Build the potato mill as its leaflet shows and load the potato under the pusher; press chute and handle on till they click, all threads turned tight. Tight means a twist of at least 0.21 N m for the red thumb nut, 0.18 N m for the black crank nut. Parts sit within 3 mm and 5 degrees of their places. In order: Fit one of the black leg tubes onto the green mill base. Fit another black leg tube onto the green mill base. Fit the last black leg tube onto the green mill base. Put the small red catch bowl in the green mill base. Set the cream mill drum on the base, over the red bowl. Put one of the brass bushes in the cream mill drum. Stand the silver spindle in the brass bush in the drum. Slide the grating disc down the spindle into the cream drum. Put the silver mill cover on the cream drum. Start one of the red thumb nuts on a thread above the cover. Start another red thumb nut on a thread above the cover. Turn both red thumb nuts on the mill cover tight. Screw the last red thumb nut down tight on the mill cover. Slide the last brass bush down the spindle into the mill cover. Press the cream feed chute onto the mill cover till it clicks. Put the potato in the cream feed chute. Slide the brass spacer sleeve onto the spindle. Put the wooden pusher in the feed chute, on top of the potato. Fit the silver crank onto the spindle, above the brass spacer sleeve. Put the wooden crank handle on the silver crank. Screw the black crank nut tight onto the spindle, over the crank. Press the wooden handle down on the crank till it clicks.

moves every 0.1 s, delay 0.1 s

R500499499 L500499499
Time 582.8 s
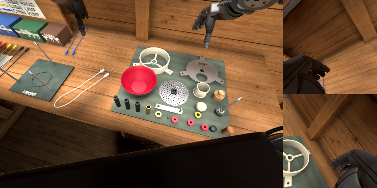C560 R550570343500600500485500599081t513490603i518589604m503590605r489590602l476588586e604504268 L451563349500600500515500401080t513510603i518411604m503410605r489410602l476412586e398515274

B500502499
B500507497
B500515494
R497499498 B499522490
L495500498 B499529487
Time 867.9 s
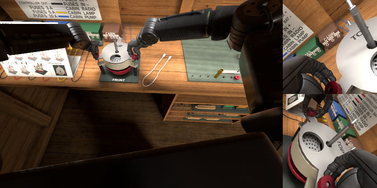C560 R490618369501600499426502567029t512519604i520560605m505560605r492534553l482533547e567546316 L439618371500600499521499402029t513481605i520439606m506440606r492467552l482467547e405544290

R501499499500467502500t500504500i500495500m500496500l500500502 L501499499501458501500t500495500i500507500m500506500l500500503e531505516
R501499498500485502500t500499500i500495500m500496500 L501499498500481501500t500499500i500508500m500506500
R500499498500509501500t500499500i500499500m500496500e499490501 L500499498500511501500i500508499m500501499
R500499498500529500500t500501500i499498499m501500500 L500500498499536500500t502494499i499504499m499503499
R500499498500541500500t501507499i499495499m500498499r500500499l500500499 L500500497499551500500t502487498i499505498m499505498r500500498l500500499
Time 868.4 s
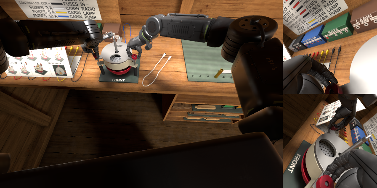C561 R490617369500600499408500540026t512518604i520558606m505556605r492534556l482533550e567551315 L439617372499600500559501419025t512482605i521446606m506444606r492466555l482467550e411544293

R500499497500546500500t501513497i499493498m500496498r500500498l500500498 L500499497500558500500t502482496i498507498m499507498l501500498e470501483
R501499498500547500500t501516496i499491498m500492497r500500497l501500498 L500500497500559500500t501483495i498510497m500508497r500500497
R501499499501547501500l501500498 L500499498500558499500l501500498
R501498499501546501500t502514497r500500498l501500498 L500499499500557499500t500486496i498512496r500500498l500500498
R501498499501545501500m499492497r500500498l500500498 L500499500501556499500r500500498l500500498
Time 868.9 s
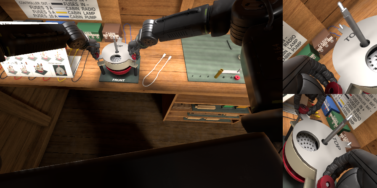C561 R490618368500600499451501587022t512521604i521556605m506556605r492534553l483533548e562540316 L440618371499600498481498402022t512478604i520444606m505444605r492466553l483467547e401546287

R500498499501546500500r500500498l500500498 L500499500501557499500r500500498l500500498
R500498499501547500500r500500498l500500498 L499499499501558499500
R500498499501546500500e464504502 L499499499500559498500t499484496i499510497m500506498r500500498l500499498
R500498499500545500500t502514496m500493498r500500498 L499499499500558498500t498485496l500500499
R501498499500536499500t501507499i499496499m500497499r500500499 L500499498500546497500t498493499i499505499m500503499
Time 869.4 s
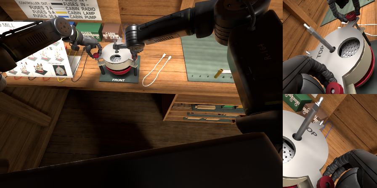C560 R490618369499600500508500600022t512521604i521556605m505556605r492533550l482533545e552542317 L439618372497600499420497440022t514479605i520445606m505445605r492466550l482467545e403559289

R500499499500523499500t501500500i500501500m500501500r500500501l500500501 L501499497500529497500t499501500i499501500m500499500r500500501l500500501
R500499499500503499500t500499500 L501499497500504498500t499502500i499501500l500500501
R500499499500484500500t500499500i500502500m500502500 L501499497500480499500t499503500i499500499m500498500e474496488
R500499498500469500500t501499500i500503500m500503500e521494500 L500499496500461500500t500503500i499499499m500497500
R501499498500460500500t501499500m500502500 L501499496500449500500t500503500i499498499m500496500
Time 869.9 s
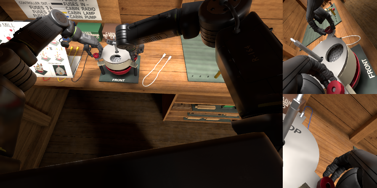C561 R490618369500600500529500596027t512518605i521557605m505557605r492533551l482533546e549542317 L439618372498600500407499462026t514481605i521442606m505444605r492466550l482467545e408561292

R501499498500455500500 L502499496501444499500t500501500
R502499499500454501500 L503499497501443498500m500499500
R502499499501454501500i500501500r500500501e528500498 L503499497502444498500e498458498
R502500499500454501500t500501500m500501500r500500502l500500501 L503499497501445498500i500499500m500499500r500500501l500500501e508466505
R501500499500454501500r500501503l500500503 L502498497501444498500m500499500r500500502l500501502
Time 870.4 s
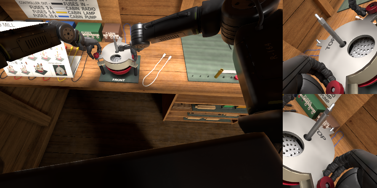C560 R490617369501600500473501596029t512517605i521560605m505559605r492533551l482533546e559541317 L439618372498600499455498411030t514483605i520440605m505441605r492466550l482467545e400550287

R501499499500453501500i499500500r500501503 L501498499502442499500t499499500l500500503
R500498500501453501500r500500502l500500503 L500497500502440500500i500501500r500500502l500500503
R500498500501452502500r500500502 L501498501502439501500i500501500r500500502
R500498500501453502500t500503500i500497500m500498500 L501498500501441501500t500497500i500502500m500502500r500500503l501500502
R501499499500464503500t500506500i500495500m500495500 L501499499501455501500t500494500i500505500m500505500
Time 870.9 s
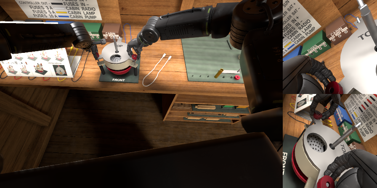C560 R490617369502600500415502553029t513518605i520560605m505560605r492534555l482533550e567549316 L439617372501600499543499410029t513482605i520440605m505440605r492466553l482467549e410544293

R501499499500480502500t500506500i500494500 L501499498500475501500t500499500i500505500
R500499499500505501500t500501500i500499500m500495500e499495500 L500499498500505501500i500505500m500505500e500499500
R500499499500526500500t500505499i500496499m500498499 L500500498499532501500i500505500m500501500
R500500498500540500500t500512497i499493498m500496498r500500498l500500498 L500500498499550500500i500506500
R501500497500545500500t501518494i499491497m500495497l501500498e488465500 L500499498500557500500t500493499i500502499m500503499e470501483
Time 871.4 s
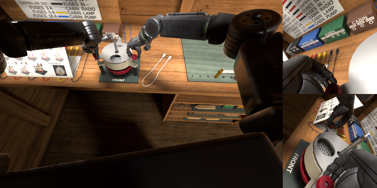C561 R490618369501600499412501548024t513520605i520558606m505556605r492534555l482533550e566547316 L439618372499600500550500413025t513482605i520445606m505444606r492466555l483467550e409544292

R500499497500546501500t502517495r500500497 L500499498500559499500t500487497i499505498m500506498r500500498l500500498
R500498498501546501500t504516496i499491498m500494499l501501498 L500499498500558499500t501482496i498508497m500509497
R499498499502546501500i498490498m500493498r500500498l500500498 L500499498500557499500r500500497
R499498499502545500500t505515496r500500498l500500498 L500499499501556499500t501485496l500500498
R499498499501546500500 L499499500501556499500i499509497r500500498
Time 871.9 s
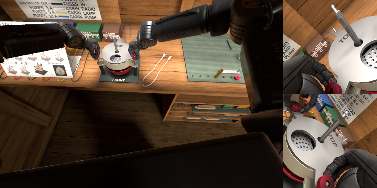C561 R491618368500600499460501592021t510523604i521557606m505555605r492534552l482533547e560540316 L440618371499600498469498405022t513479605i520444606m505444605r492466553l482467548e400549287

R499498499500547500500t506516495m500495498r499500498l500500498e466502503 L499498500501558499500t500485496r500500498l501500498
R499498500500547500500 L499499499501559498500
R499498500500546499500r500500498l500501498 L500499499500558497500t498485496m499507497r500500498l500500498
R499498499501538499500 L501499498500549497500
R499498499501525499500 L501499497500532497500t497486496i498511497r499500498l500500498
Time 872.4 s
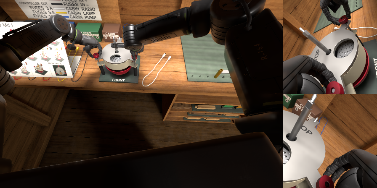C560 R490618369499600500525501597021t511521605i520556606m505554604r492534549l482534544e547542317 L439618372498600500410498458021t515478604i520443605m505446605r492466550l483467546e411562294

Ri499492498r500501499l500501499
hold
Rt507517496 Lt497487496r500499499l500499499
hold
Rt506514497i499494498m500497499r500501499 Lt498489497i499509498m500505498
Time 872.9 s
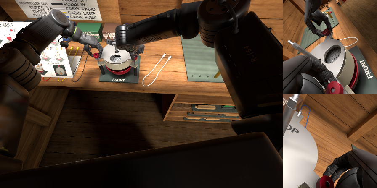C560 R490618369500600501539500592021t511521605i520556606m505554604r492535548l482535543e545543317 L439618372500600500403500477021t513479604i520444606m505446605r492466548l482466544e417563296

Rt502505499i499498500m500499500 L500499498500501500500t500496499i500503499m500502499
Rt499500500i500501500m500501500r500499500 L500499498500500500500t501500500i500499500m500499500r500501501l500501500
R499499500499491500500t500499500i500501500m500501500r500499501 L500499498500487500500t500501500i500498500m500499500
R499499499499480500500t500499500i500502500m500502500 L500499498500470500500t500502500i499498500m500498500e459492482
R500499499500470500500t501498500i500503500m500502500e526503501 L500499497500456500500t500502500i500498500m500498500
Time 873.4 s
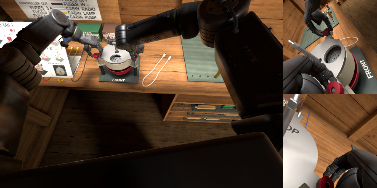C561 R490618369500600500535500594025t510519605i520557606m505556605r492534548l482535543e547543317 L439618372499600500405499470024t513480604i520442606m505444605r492467549l482467544e411562293

R500499498500463500500i500503500m500503500 L501499496500447500500t500502500i500498500m500497500
R501499498500459500500 L502499496501443499500t500501500
R502499499500459500500i500502500r500500501l500500501 L503498497502443498500m500499500
R502499499500460501500t501500500i500501500r500500503 L503498497502445498500m500499500r500500501l501500501
R502500499500460501500l501498502 L503499497501445498500m500499500r500500502l500499503e508472504
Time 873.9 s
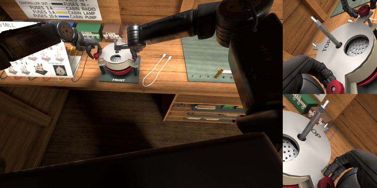C560 R490618369501600500488500599030t511517605i520560606m505559605r492534548l482535543e557543317 L439618372497600499445498416029t513482604i520439606m505441605r492467549l482467544e400552287

R502500499500457501500t501501500m500501500r500500503l501498503 L502499498501441499500r500499504l500500503
R501500499500455501500r499500503l500499502 L501498499502436500500m501499500r500500504
R501499500501453501500t501501499l500500502 L500497501503432501500r500500502l500500501
R500498500501452501500r500500502 L501497501502431501500r500500502l500500501e543502524
R501498501501452502500t501500500i500499500r500500502l500500501 L501498500502431501500l500500501e552504526
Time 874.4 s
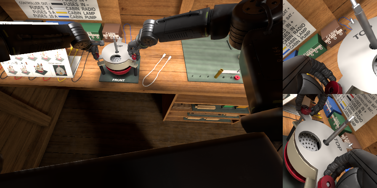C560 R490618369501600499427501569029t512518604i520561606m505560605r491534553l482533547e567547316 L439618372500600499537499407030t513482604i520439606m505440605r492467553l482467547e409545293

R501499500500458502500t501504500i500493499m500496500r500500502l500499503 L502498499501441501500i500507499m500505500r500500502l501500503
R501499499500471502500 L502499498500460501500
R500499498500492501500t500505500i500494500m500495500 L501499497500489501500m500505500
R499499497500516500500t500501500i499499500m500495500e500485500 L500500497499522501500i500505500m499500500e487495494
R499499497500534500500t500499500m500495500 L500499496499547500500t500496500i499501500m500502499
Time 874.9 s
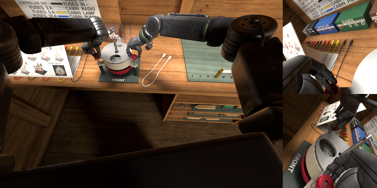C561 R490617369500600500406500534023t513521605i521557606m505556605r491534555l482532550e567553315 L439617372500600500582500443026t513483604i520445605m506443606r492467555l482467550e419545297

R500499497500543500500t500503500i499496499m500499500 L500499496499561500500t500490498i499503499m500505498r500499499l500500499
R500499498500546501500t502510498i499493498m500497498r500500499l501501499 L500499497500566500500t501485497i498505498m500507498r500500497l500500498e459497478
R500499498501547501500t502516496i499491498m500495497r500500497l501500498 L500499498500567500500i499507498m500507498
R500498498501546500500t503516496i499491498m500493497 L500499498500565499500t499486497i499509498m499508498l500500498
R500498499501543500500l501500498 L500499498501560499500r500500498l501500498
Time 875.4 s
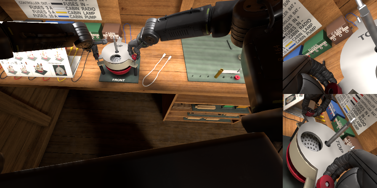C561 R490618369500600499437501578022t511521604i520557605m505555605r491534554l482533549e564541316 L440618372499600499519499402021t515479604i520445605m505444605r492466553l482467548e406543291

R500498499501540500500t504515496r500500498l501500498e476498503 L499499499501556499500t498488497m500509497r500500498
R499498499501541500500r500500498 L499498500501556499500r500500498l500500498
R499498499501543500500r500500498l500500498 L498499500501560499500
R499498500501543500500 L498499499501561498500t499487496m500508497r500500498l500500498
R499498500501541499500r500500498l500500498 L498499499501559497500
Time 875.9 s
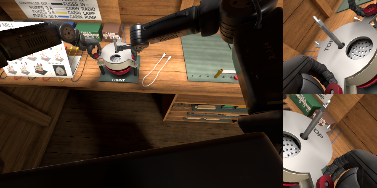C560 R490618369499600499493501600021t512522604i520556606m505555605r492534551l483533546e555540317 L439618372497600498439497421021t515480605i520446605m506445605r492467550l482467545e400553288

R499498500500538499500t503512497i499493498m499495498 L499499499500553497500t497490497i499506498m499505498
R499498499500527499500t501504499i500498499m500499499r500501500l501500500 L500499499500538497500t498497499i499502499m500502499r500500501l500500501
Rt501500500i500501500m500501500r500500501l500500501 L500499498500520498500t498501500i500501500m500499500
R499499499500496500500t501499500i500502500m501502500 L500499499500494499500t498502500i499500500
R499499499500480500500t501499500i500503500m500502500 L499499498500472500500t498502500i500499500m500498500e464492482
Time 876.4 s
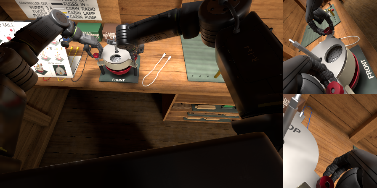C560 R490618369499600500538500592023t511520605i520556605m505555605r492534550l483533545e545543317 L439618372499600500403499474023t517480604i521444606m506444605r492467550l482467545e416563296

R500499499501469500500t501499500i500503500m500503500 L499499497501456500500t498502500i500499499m500498500
R500499499501462500500t501498500i500503500m500503500 L500499496501446500500t499503500i500499499m500497500
R501499499501459500500 L502499496501442499500t499501500i499500499
R502499499500459500500t501499500i500502500e527498498 L503498497502443498500e489459493
R502499499500461500500t501501500i500501500r500500502l500500501 L503498497502446497500t500499500
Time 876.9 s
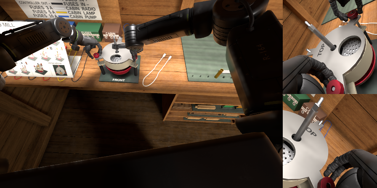C560 R490618369500600500498500600030t512517605i520560606m505559605r492534551l482533545e555542317 L439618372497600499434497425030t515484604i521441605m506441605r492467550l482467545e401555288

R502499499500460501500r500499502 L502499497501445498500t500499500i500498500m500499500r500500501l500500501e507478504
R501499499500457501500i500499500r500500502l500500501 L501499498501440499500t499499500r500500503l500500502
R501499499500454501500r500500502l500500501 L501498500502435500500i500499500l500500503
R501499500501453501500r500500502l500500501 L501497501503432500500l500500501
R501498501501453501500l500500501 L501498501502431501500r500500501l500500501e542506524
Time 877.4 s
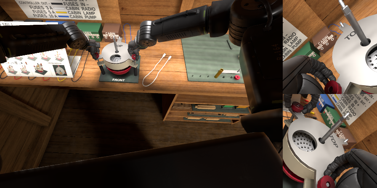C560 R490618368501600499441501581029t512518605i520561606m506560605r492533553l482533547e563542316 L439618371500600498510498401030t514482604i520439605m506439605r492467553l482467547e403545289

R500498501501452502500r500500502l500500501 L501499499501431501500t499499500r500500501l500500501e553504527
R500498500500459502500t500505500i500494500m500495500l500500503 L501499498501442501500t499496500i500504500m500505500r499499502l500500502e551501523
R501499498500473502500 L502498498501462501500
R500499498500494501500t500501500i500494500m500495500 L501498498500492501500t500501500i500504500m500505500
R500500498500518500500t500501500i499497500m500499500 L500499498499525501500i500505500m500501500r500500501e486495494
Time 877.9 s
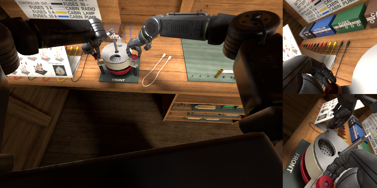C561 R490617369500600500406500533024t513520605i521558606m506557605r492533555l482533550e566554316 L439618372500600501582500443026t512482605i520442605m506442606r491466555l482467549e419546297

R499499498500535500500t500507498i499494498m500497499r500500499l501500500 L499499498499549500500
R500499497500544500500t501514497i499493498m499496498r500500498l501500498 L500499497499562500500i499505500e459491479
R500499497500546501500t503518495i499491497m499494497r500500497e487470500 L500499497500566500500t500495500i499501500m499504499
R500499498500547501500l501500498 L501499497500567500500t500489498i499504499m499506498r500500498l501500499
R500498499501546501500m500493498r500500498l501500498 L501499497500564499500t501484496i499507497m499508497l501500498
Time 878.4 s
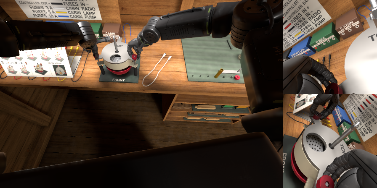C561 R491618369500600499433501574021t511522604i521556606m505556605r492533553l482533548e564542316 L439618372499600499526499403024t513482605i520445606m505444606r491466556l482467550e406542290

R500498499501543500500i498490497r500500498 L500498498501560499500i499508497r500500497
R499498499501540500500r500500498l500500498 L499498499501556499500t500488497i499509497m500509497l501500498
R499498499501541500500 L499498500501556499500r500500498l500500498
R499498499501543500500t504516496r500500498l500500498e468503503 L499498500500559498500r500500498
R499498499501543499500 L499498500500560497500i498508498m500507497r500500498l500500498
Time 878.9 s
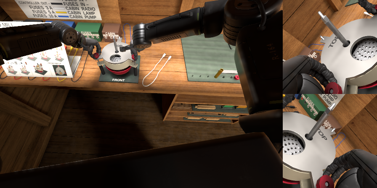C561 R490618369499600499482501598021t511521604i520556605m505555605r492533551l483533546e558541317 L439618371497600499452497413022t514480604i520445605m505445605r492466552l482467547e400550287

R499498499500541499500 L499498499500559497500
R499499499500536499500i498491498r500501498l500501499e466504500 L500498499501552497500t496487497r500500498l500499498
R499499499500525499500 L501498498501536497500
hold
Rt506517496m500495498r499501499l500501499 Lt497489497i499511497m500505498r500499498l500499498
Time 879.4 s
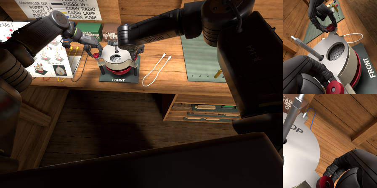C561 R490618369499600500537500593021t511521605i520555606m505554605r492534548l482534544e545543317 L439618372499600500404499473021t514479604i520444606m505446605r492467549l482466544e416562295

hold
Lt498491498i499510497m500504499
Lt499494499i499507498m500503499
Lt500497499i499503499m500502499
L500499497500501500500t500499500i500499500m500500499
